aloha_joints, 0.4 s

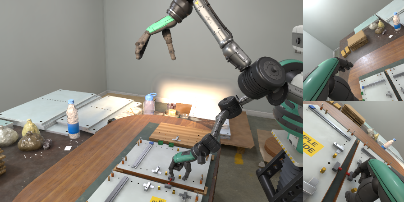R joints 56 5 -86 78 14 -82 90, 490 81 236, 9 -2 -100, 98 -19 9, 22, tips 14 21 124, 15 73 125, 6 44 74, -10 40 66, -21 39 60. L joints 108 14 -49 51 52 -103 25, 596 142 768, 0 0 -100, -100 0 0, 96, tips 15 12 123, 21 -106 124, 4 -106 125, -13 -107 122, -28 -104 102. Torso joints 409. Base. Camera 484 937 884, 15 -93 -33, -99 -16 2
[1.877, 0.252, -0.860, 0.884, 0.906, -1.791, 0.434, 1.00, 0.015, 0.012, 0.123, 0.021, -0.106, 0.124, 0.004, -0.106, 0.125, -0.013, -0.107, 0.122, -0.028, -0.104, 0.102, 0.979, 0.081, -1.499, 1.361, 0.245, -1.436, 1.576, 0.23, 0.014, 0.021, 0.124, 0.015, 0.073, 0.125, 0.006, 0.044, 0.074, -0.010, 0.040, 0.066, -0.021, 0.039, 0.060, 0.409, 0.000, 0.000, 0.000]

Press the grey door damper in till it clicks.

[1.882, 0.243, -0.863, 0.857, 0.904, -1.781, 0.423, 1.00, 0.015, 0.012, 0.123, 0.021, -0.106, 0.124, 0.004, -0.106, 0.125, -0.013, -0.107, 0.122, -0.028, -0.104, 0.102, 0.959, 0.071, -1.507, 1.315, 0.241, -1.401, 1.575, 0.23, 0.015, 0.021, 0.124, 0.015, 0.073, 0.125, 0.006, 0.043, 0.073, -0.010, 0.040, 0.066, -0.021, 0.039, 0.060, 0.409, 0.000, 0.000, 0.000]
